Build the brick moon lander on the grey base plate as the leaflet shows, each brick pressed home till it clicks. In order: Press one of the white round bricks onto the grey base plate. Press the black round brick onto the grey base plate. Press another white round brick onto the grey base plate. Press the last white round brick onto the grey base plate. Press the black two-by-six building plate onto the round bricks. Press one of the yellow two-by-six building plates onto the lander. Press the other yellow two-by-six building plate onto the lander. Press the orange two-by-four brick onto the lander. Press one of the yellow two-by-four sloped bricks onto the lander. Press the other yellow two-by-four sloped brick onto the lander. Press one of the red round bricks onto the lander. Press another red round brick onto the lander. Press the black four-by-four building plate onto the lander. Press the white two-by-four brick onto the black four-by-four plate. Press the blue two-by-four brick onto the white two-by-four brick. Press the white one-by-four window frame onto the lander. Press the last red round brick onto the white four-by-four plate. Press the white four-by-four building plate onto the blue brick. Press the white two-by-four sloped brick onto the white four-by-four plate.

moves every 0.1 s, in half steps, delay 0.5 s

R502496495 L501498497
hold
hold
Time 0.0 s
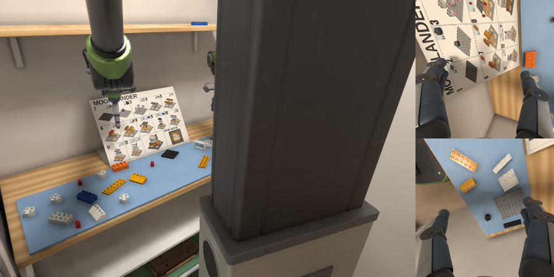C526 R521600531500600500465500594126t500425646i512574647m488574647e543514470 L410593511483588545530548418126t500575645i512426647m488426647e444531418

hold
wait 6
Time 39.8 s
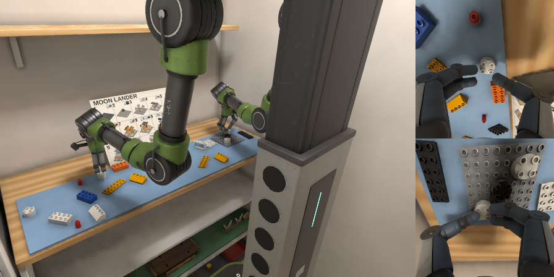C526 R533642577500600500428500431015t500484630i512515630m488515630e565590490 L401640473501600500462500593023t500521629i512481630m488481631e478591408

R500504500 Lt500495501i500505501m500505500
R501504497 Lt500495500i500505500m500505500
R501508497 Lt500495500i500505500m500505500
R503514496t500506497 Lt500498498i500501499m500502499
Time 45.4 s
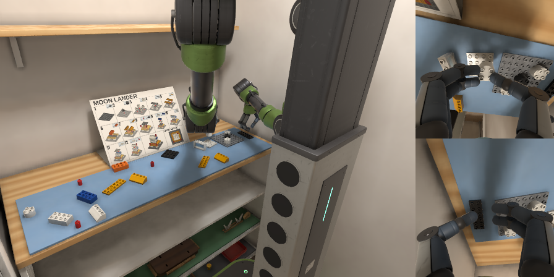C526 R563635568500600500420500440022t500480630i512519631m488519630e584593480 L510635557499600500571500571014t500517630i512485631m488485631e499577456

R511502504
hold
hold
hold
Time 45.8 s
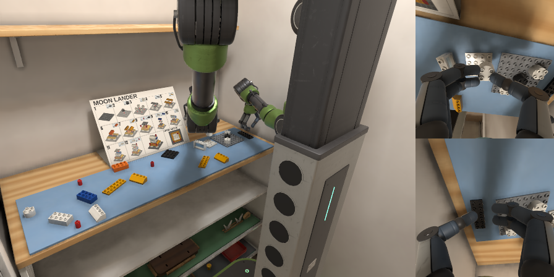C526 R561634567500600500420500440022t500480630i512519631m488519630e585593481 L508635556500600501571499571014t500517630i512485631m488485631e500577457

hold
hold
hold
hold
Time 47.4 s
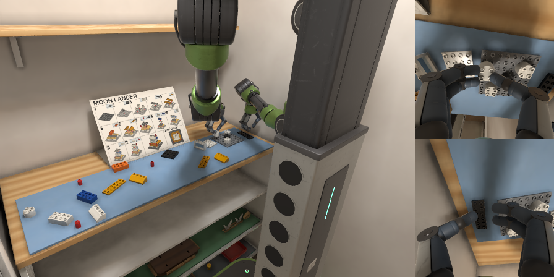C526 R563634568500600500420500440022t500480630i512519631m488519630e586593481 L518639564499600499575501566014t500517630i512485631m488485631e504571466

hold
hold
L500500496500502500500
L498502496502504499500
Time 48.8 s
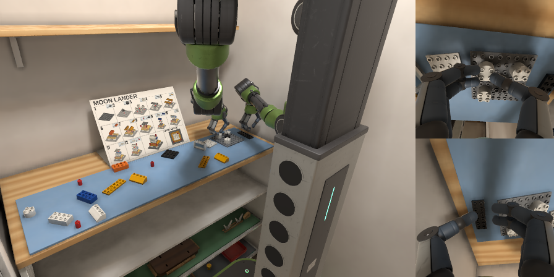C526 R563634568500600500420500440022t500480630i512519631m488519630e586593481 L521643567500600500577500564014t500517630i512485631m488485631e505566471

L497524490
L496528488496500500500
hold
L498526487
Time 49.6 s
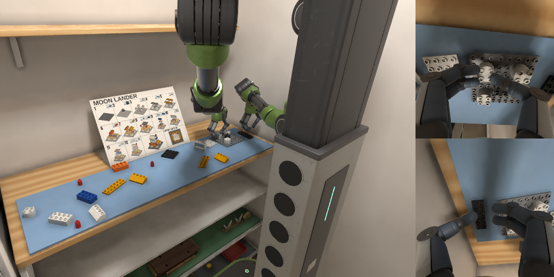C526 R563634568500600500420500440022t500480630i512519631m488519630e586593481 L521644567500600500577500564015t500516628i512484631m488485630e505565472

R492506520 L500500496t500498500i500502500m500502500
R486522543 L501496497500502500500t500501500i500499500m500499500
R481538561 L501492497t500502500i500498500m500498500
R482540558 L501482497i500497500
R486534543 L497470495t500502500i500497500m500497500
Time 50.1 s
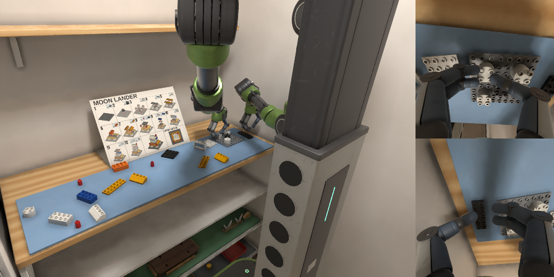C526 R563634568500600500420500440022t500480630i512519631m488519630e585593481 L521645567500600500577500564015t500516628i512484630m488485630e505564473

R491520522 L488458486500506500500t500502501
L474452471500512500500m500498501
L444462445500528500500
L414478418500542500500t500501501
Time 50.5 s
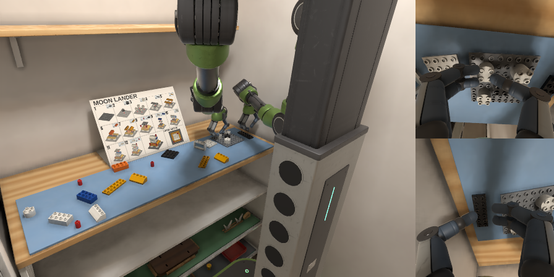C526 R560639576500600500420500440022t500480630i512519631m488519630e582592488 L521644567500600500577500563017t500517628i512483630m488484630e505565472

L387490395500552500500
L374496382500558500500
L367498377498560501500
L365498373498560501500
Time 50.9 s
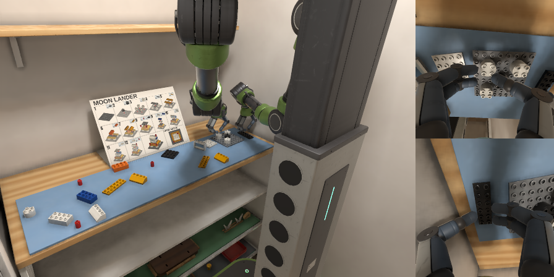C526 R559642580500600500420500441022t500480630i512519631m488519630e581591491 L519638564500600500580500560021t500519629i512481631m488481630e503570467

L362500377501558502500
L358500381506552504500
L351500398516542510500
L343500413526532516500
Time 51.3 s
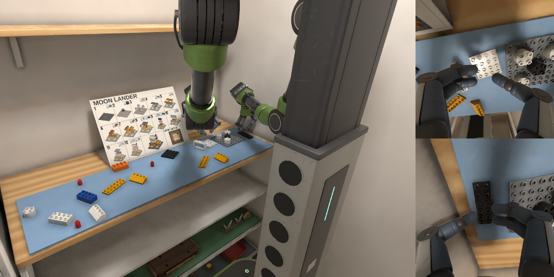C526 R559642580500600500420500440022t500480630i512519631m488519630e581591491 L501636548500600500594500535022t500520629i512481631m488481631e495579454

L335500426532524524500
L333500429531522531500
L333500429528524538500
L334500424521528543500
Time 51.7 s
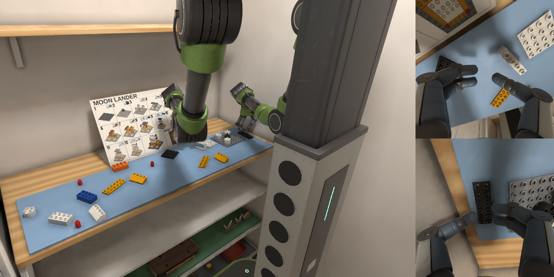C526 R559642580500600500420500440022t500480630i512519631m488519630e581591491 L478636529499600503600501504022t500520629i512481631m488481631e489584443

L338500418513532547500
L341500410505536549500
L346500403495542547500
L351500394487546545500
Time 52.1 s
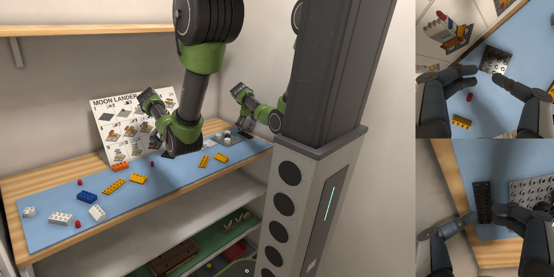C526 R559642580500600500420500440022t500480630i512519631m488519630e581591491 L451636517488597521599514490022t500520629i512481631m488481631e486587432

L356498387478550540500
L363498378469552536500
L370498370461554529500
R502500499 L379498361456556520500
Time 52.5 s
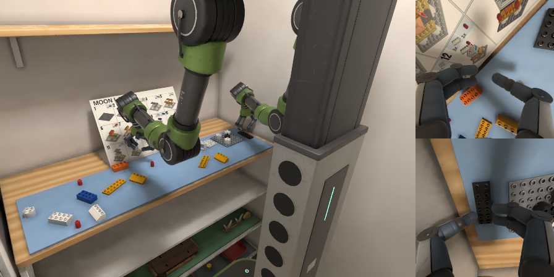C526 R559642580500600500420500440022t500480630i512519631m488519630e581591491 L425636504470589533589539475022t500520629i512481631m488481631e483588426

L389498354453554508500
L397496348450552498500
L405496342451548487500
L414498337452544475500
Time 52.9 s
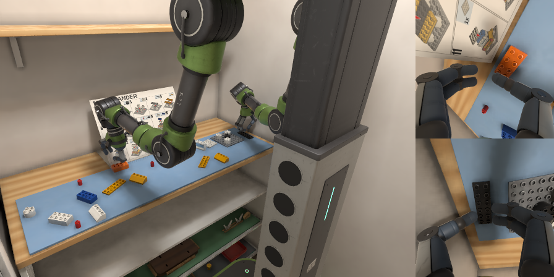C526 R559642580500600500420500440022t500480630i512519631m488519630e581591491 L401636486460586533567552447022t500520629i512481631m488481631e478588424

L424500335457538463500
L431504335462532454500
L431508349470530459500
L431510371481530467500
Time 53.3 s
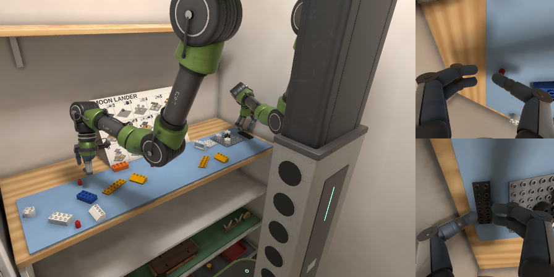C526 R559642580500600500420500440022t500480630i512519631m488519630e581591491 L383636462465591522544537418022t500520629i512481631m488481631e469585423

L444510407490526480500
L460506442494518492500
L479502472497510499500
hold
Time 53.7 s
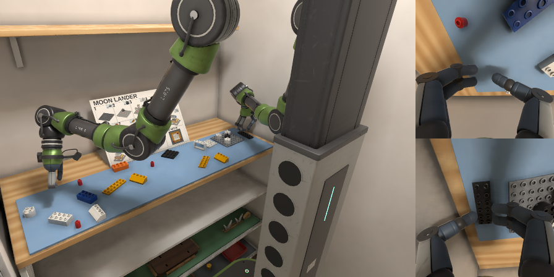C526 R559642580500600500420500440022t500480630i512519631m488519630e581591491 L371637435488599505530509405022t500520629i512481631m488481631e452576421

hold
hold
hold
hold
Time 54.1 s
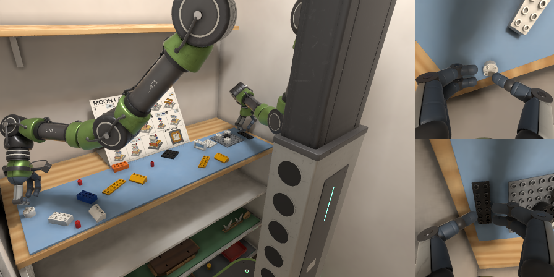C526 R558642580500600500420500440022t500480630i512519631m488519630e581591491 L362639420500600500517500401022t500520629i512481631m488481631e443570419

L504498500
R504500500 L505498502
hold
hold
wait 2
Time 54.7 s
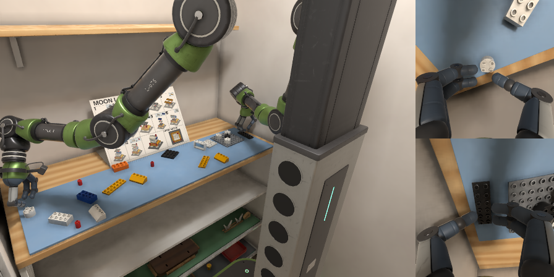C526 R559642580500600500420500440022t500480630i512519631m488519630e581591491 L361639420500600500516500401022t500520629i512481631m488481631e442569419

R501510502500502500500 L503508496
R501520502 L506518495
R501528502 L506528495500498500500
R500530500 L504530496
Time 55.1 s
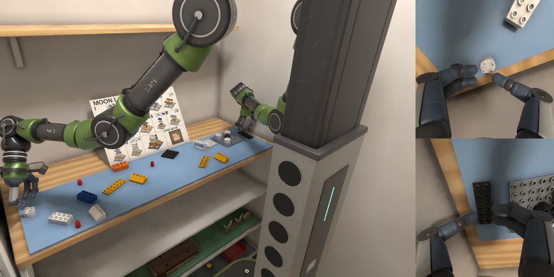C526 R559642580500600500420500440022t500480630i512519631m488519630e581591491 L362639420500600500516500401022t500520629i512481631m488481631e443570419

R502526499 L503524496
R502518499 L504518498
R502510499
hold
hold
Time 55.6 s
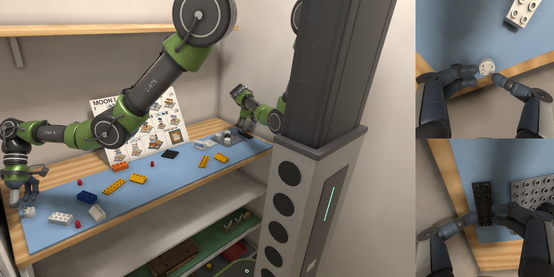C526 R559646580500600500419500441022t500480630i512519631m488519630e581591491 L362642419500600500516500401022t500520629i512481631m488481631e442569419

Rt500504500i500496500m500496500 Lt500496500i500504500m500504500
Rt500505500i500495500m500495500 Lt500495500i500505500m500505500
Rt500505500i500495500 Lt500495500i500505500m500505500
Rt500505500i500495500m500495500 Lt500495500i500505500m500505500
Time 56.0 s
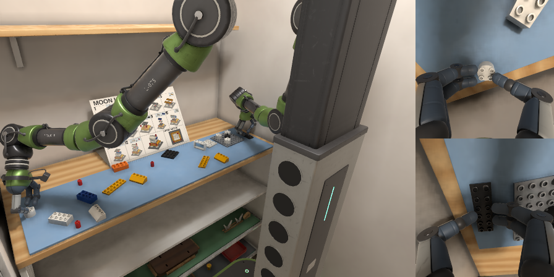C526 R559648580500600500419500441022t500480630i512519631m488519630e581591491 L362645419500600500517500401022t500520629i512481631m488481631e442569419

Rt500501500i500499500m500499500 Lt500499500i500501500m500501500
Rt500503498i500498499m500498499 Lt500497498i500502498m500502498
Rt500506496i500496497m500496497 Lt500495496i500504497m500504497
Rt500507495i500495497m500495497 Lt500493496i500505497m500505497
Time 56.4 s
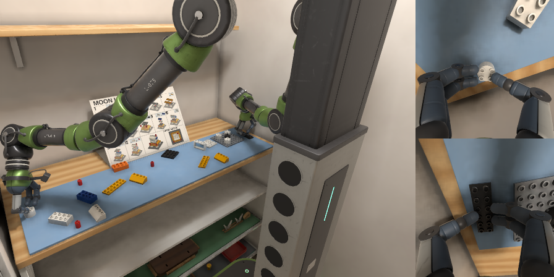C526 R559649580500600500419500441017t500483630i512516631m488517630e581591491 L362645419500600500517500401017t500517629i512483631m488483631e442569419

L502498499
Rt500506497
Rt500505497i500496498m500496498
hold
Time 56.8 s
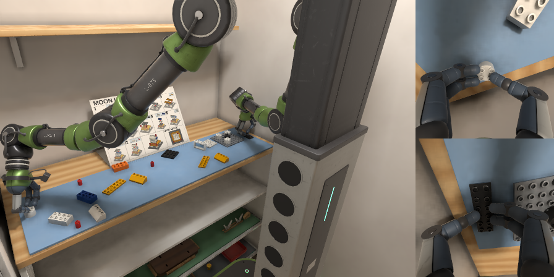C526 R559649580500600500419500441015t500484630i512515631m488515631e581591491 L362645419500600500517500401015t500516630i512484631m488485631e442569419

hold
R501492493 L512492505500496500500
R497482481500496500500 L522486518501488502500
R489462452500492500500 L543472550504474509500
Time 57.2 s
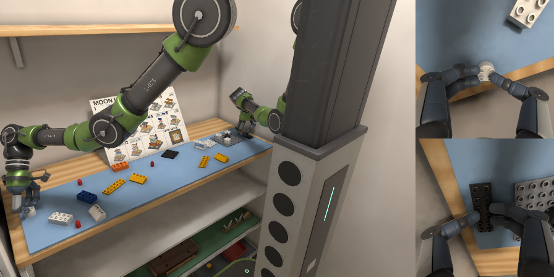C526 R559649580500600500419500441015t500484630i512515631m488515631e581591491 L362645419500600500517500401015t500516630i512485631m488485631e442569419

R482444420500486500500 L560458584510462524500
R474432386500480500500 L565448622523456542500
R468428364498474501500t500506497i500495498 L564444647538452557500
R466438352498470501500t500507497m500495498 L565448657551444557500
R465454350498466501500t500507496i500494497 L575456659560436548500
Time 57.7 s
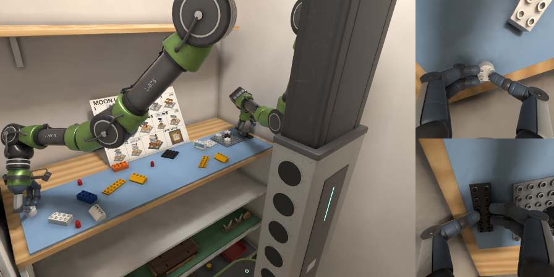C526 R558648579500600500419500441015t500484630i512515631m488515631e581591491 L363645420500600500519500402015t500516630i512485631m488485631e443570419

R467480358498464501500 L590470654565426528500
R470500377498466501500 L606484648566422507500
R479512410498474501500 L620494637564420486500
R487512444498484501500 L632498626559422470500
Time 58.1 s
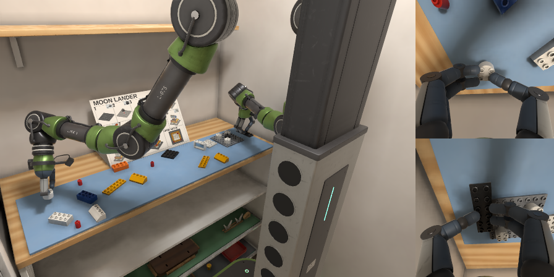C526 R554638564500600501426501433015t500484630i512515631m488515631e586593479 L372638437479597508539516409015t500516630i512485631m488485631e458580421

R495508471498492501500 L644498613548426458500
R498504487498496501500t500505497i500496498m500496498 L653498605538434450500
L659498595526442445500
L666498585515450441500
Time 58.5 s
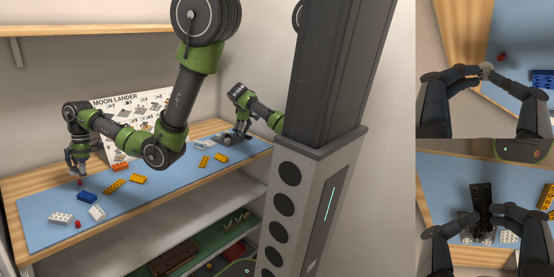C526 R548633538500600501442501419015t500484630i512515631m488515631e600591465 L387632466451584526565554447015t500516630i512485631m488485631e478588420

L669498574504458442500
L674498565493466445500
L676498557482472451500
L678500552473476455500
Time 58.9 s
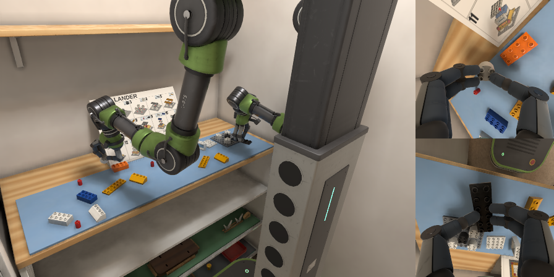C526 R547634533500600500446500416015t500484630i512515631m488515631e603591464 L410631485458586529589545493015t500516630i512485631m488485631e486590419

L677502550468476462500
L674506552468474471500
L656510561477468480500
L632514566486464489500
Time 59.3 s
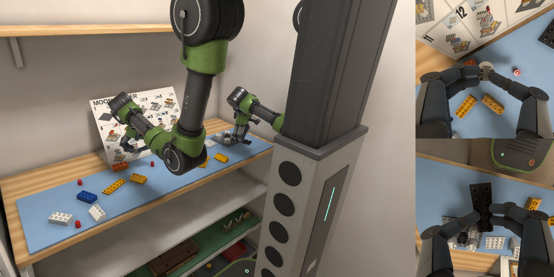C526 R547634533500600500446500416015t500484630i512515631m488515631e603591464 L438631497480595523597517516015t500516630i512485631m488485631e490591420

L593514556495468494500
L558510540498476496500
L529506521
L512502510502494499500
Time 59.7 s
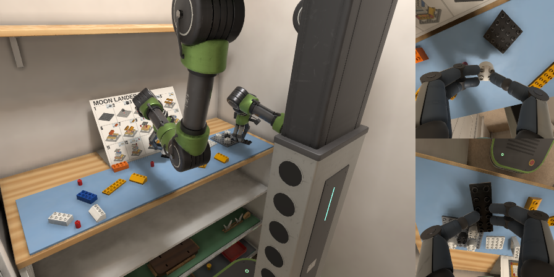C526 R547634533500600500446500416015t500484630i512515631m488515631e603591464 L466632505497600504596502529015t500516630i512485631m488485631e493590424

hold
hold
hold
hold
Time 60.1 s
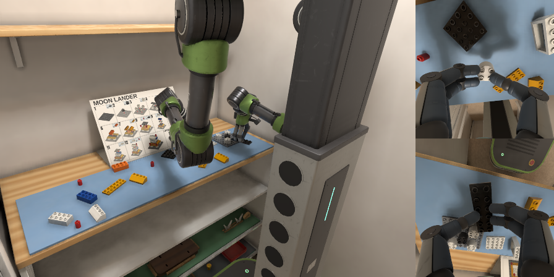C526 R547634533500600500446500416015t500484630i512515631m488515631e603591464 L481634514500600499590501544015t500516630i512485631m488485631e495590426

L501500497
R499498498 L498500496
hold
hold
hold
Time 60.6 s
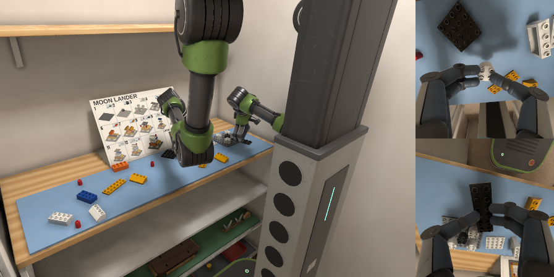C526 R547634533500600500446500416015t500484630i512515631m488515631e603591464 L482634515500600500589500546015t500516630i512485631m488485631e496590426

hold
R501496497 L501496497
R501484497e500484500 L501484497e500484500
R501468497e500468500 L501466497e500466500
R499448498e498452501 L502448499e499452503
R501434497e498448501 L502434499e499446503
R501434497e498446501 L502436499e499446503
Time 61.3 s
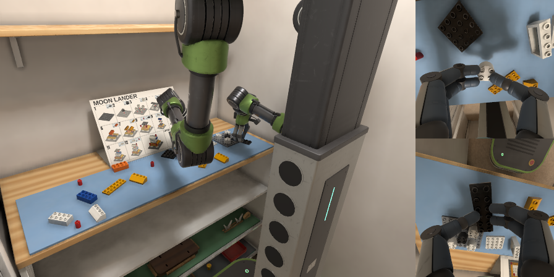C526 R547634533500600500446500416015t500484630i512515631m488515631e603591464 L482635515500600500589500546015t500516630i512485631m488485631e496590426

R502438499e498446501 L499438498e499446503
R500446500e498446501 L499446498e498446501
R500444500e498446501 L499444498e498446501
R499446498e498446501 L502444499e500446500
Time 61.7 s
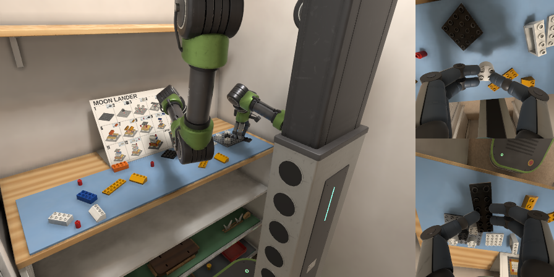C526 R546629533500600500446500416015t500484630i512515631m488515631e603585464 L482629514500600500589500546015t500516630i512485631m488485631e496584426

R501446497e500446500 L502446499e500446500
R501454497e502446499 L501454497e500446500
R501470497e502456499 L501470497e500456500
hold
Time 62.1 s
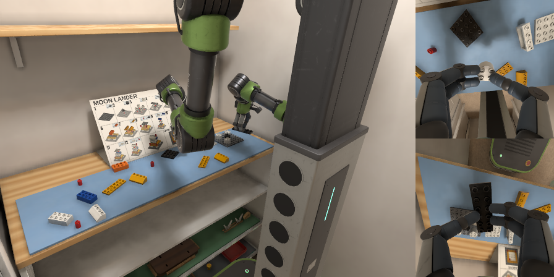C526 R547619533500600500446500416015t500484630i512515631m488515631e602576464 L482619514500600500589500545015t500516630i512485631m488485631e495575426

hold
hold
hold
B500498500
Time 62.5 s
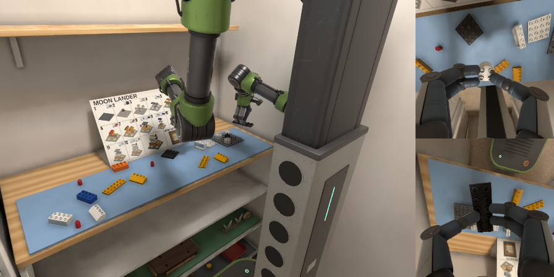C526 R546610533500600500446500416015t500484630i512515631m488515631e602567464 L482611515500600500589500545015t500516630i512485631m488485631e496566426

B500489500
B501475500
B501461501
B502452501
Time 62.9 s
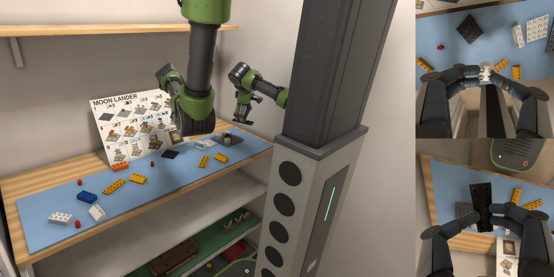C526 R546610533500600500446500416015t500484630i512515631m488515631e603566464 L482610515500600500589500545015t500516630i512485631m488485631e496565426

B502450500
B501456500
B501468500
B500485500
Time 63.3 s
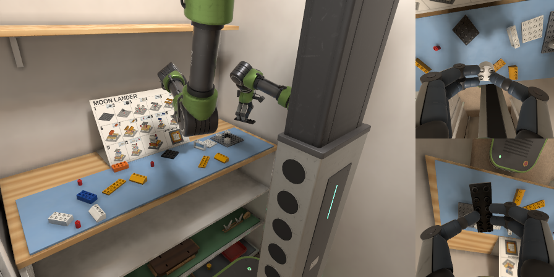C526 R550609537501600500446501416015t500484630i512515631m488515631e606566467 L486610518501600500589499546015t500516630i512485631m488485631e499565429

hold
hold
hold
hold
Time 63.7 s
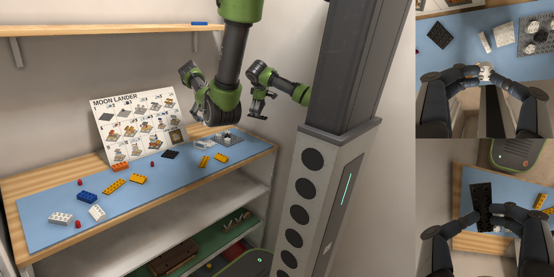C526 R569610553499600499446499416015t500484630i512515631m488515631e624566482 L504610534499600499589501546015t500516630i512485631m488485631e517565445

hold
hold
hold
hold
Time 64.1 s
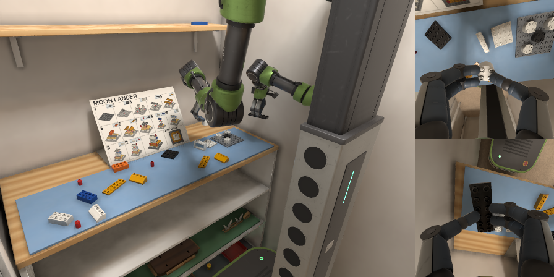C526 R566609551500600500446500416015t500484630i512515631m488515631e624566483 L502610532501600500589499546015t500516630i512485631m488485631e517565444

hold
hold
hold
Rt500505498i500495497
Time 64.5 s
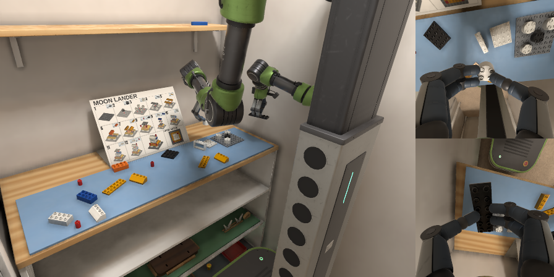C526 R568610553500600499446499416015t500484630i512515631m488515631e624566483 L504610534500600499589500546015t500516630i512485631m488485631e517565445

hold
L504498504
L505498511500498500500
L516498537500494500500
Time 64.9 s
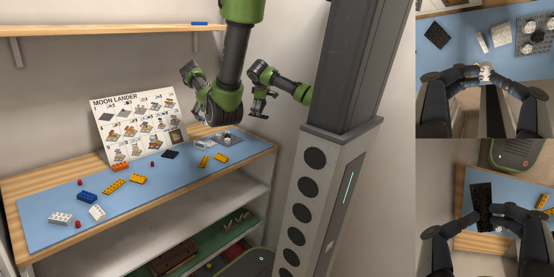C526 R568609552500600500446500416015t500484630i512515631m488515631e624566483 L503610533500600500589500546015t500516630i512485631m488485631e517565445

L529500571500488500500
L553506601503482501500
L576516621503478501500
L603540616503478501500
